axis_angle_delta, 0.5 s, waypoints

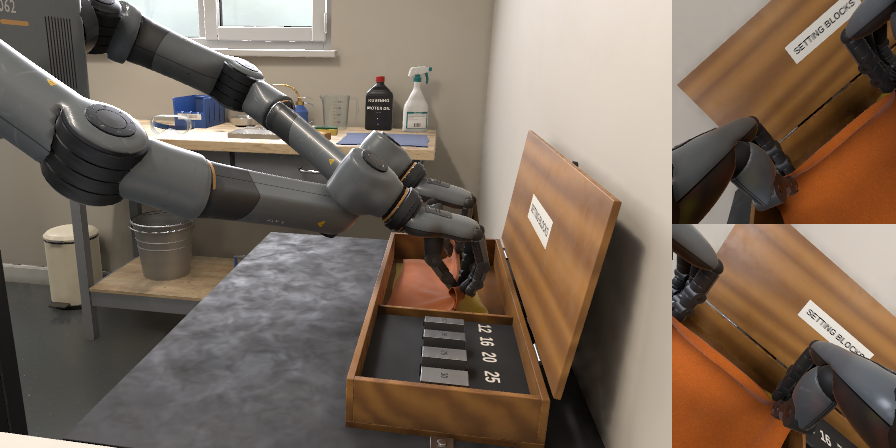R 759 -9 55, 32 0 -95, 95 1 32, 0, tips 15 27 122, 23 39 120, 6 41 121, -13 47 121. L 770 175 51, 30 -3 -95, -94 14 -30, 0, tips 17 -25 123, 23 -41 121, 6 -42 121, -13 -47 121. Base. Camera 652 -824 368, -10 96 -27, 99 11 1

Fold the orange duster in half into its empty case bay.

right position: 2.2 -0.3 -1.6; rotation: 0.10 -0.99 0.03 1.8; thumb: 0.3 1.9 -0.6; index: -0.1 -0.6 -0.4; middle: 0.0 -0.2 -0.1; ring: 0.0 0.0 0.0
left position: 2.1 -0.2 -1.4; rotation: -0.01 -0.98 0.20 1.9; thumb: 0.2 -2.1 -0.7; index: 0.0 0.8 -0.4; middle: 0.0 0.3 -0.1; ring: 0.0 0.0 0.0
base: 0.0 0.0 0.0
